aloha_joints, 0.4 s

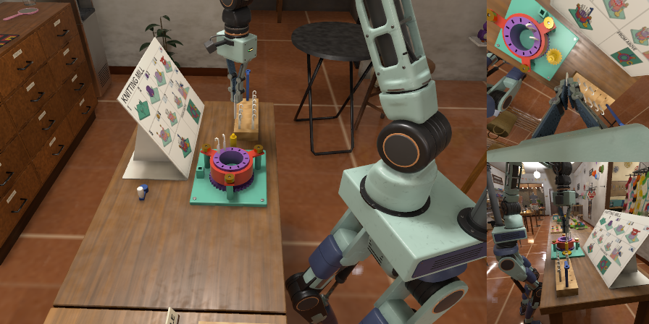R joints 64 25 1 94 -1 61 -94, 259 -455 1049, 0 -1 -100, 53 -85 1, 2. Torso joints 377. Base. Camera 532 463 1573, -24 -74 -63, -95 30 0
[1.116, 0.431, 0.021, 1.635, -0.015, 1.063, -1.648, 0.02, 0.377, 0.000, 0.000, 0.000]

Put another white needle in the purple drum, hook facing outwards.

[1.071, 0.299, 0.157, 1.823, -0.059, 1.021, -2.008, 0.00, 0.377, 0.000, 0.000, 0.000]
